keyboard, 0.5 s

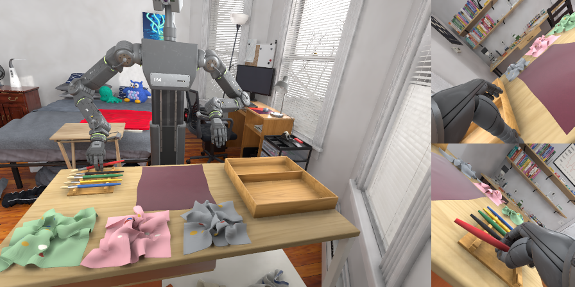R -450 475 807, 7 97 -24, 25 -25 -94, 0, tips 13 39 102, 20 45 105, 5 45 103, -8 34 48, -18 34 44. L 30 371 952, 7 97 -25, -24 26 94, 81, tips 13 10 103, 18 -89 104, 3 -90 105, -11 -90 102, -24 -88 86. Base. Camera 499, 3 37 93, 100 -8 0

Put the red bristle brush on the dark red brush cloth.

R> d2 r16 ring 0 1 -1 little 0 1 -1
